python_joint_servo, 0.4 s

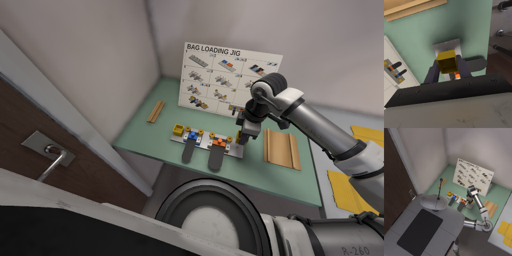R joints 81 92 -78 133 -80 97 -36, 574 -86 917, -1 0 -100, -100 2 1, 39. Torso joints 589. Base. Camera 240 20 1371, 57 16 -81, 27 -96 0
arm.servo_j([1.406, 1.611, -1.368, 2.313, -1.395, 1.697, -0.629])
arm.gripper.move(0.039)
torso.move(0.589)
base.move(0.000, 0.000, 0.000)

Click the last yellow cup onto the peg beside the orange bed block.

arm.servo_j([1.411, 1.608, -1.376, 2.315, -1.403, 1.696, -0.633])
arm.gripper.move(0.000)
